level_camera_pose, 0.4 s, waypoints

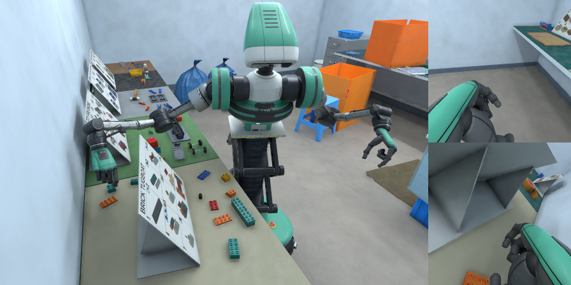R -392 647 779, -7 100 -6, 59 0 -81, 30, tips 16 16 107, 16 78 108, 7 43 74, -10 40 66, -21 39 59. L 639 600 863, -55 79 -29, -46 0 89, 33, tips 15 -14 124, 15 -79 125, 7 -44 74, -10 -41 66, -21 -39 59. Base. Camera 754, 0 51 86, 100 0 0
R402662445493600494559500419030t500500500i500500500m500500500r500500500l500500500 L660650466445579471454500589033t500500500i500500500m500500500r500500500l500500500 B500500500

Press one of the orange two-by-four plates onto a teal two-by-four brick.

R393676446492599492570500429030i499501499
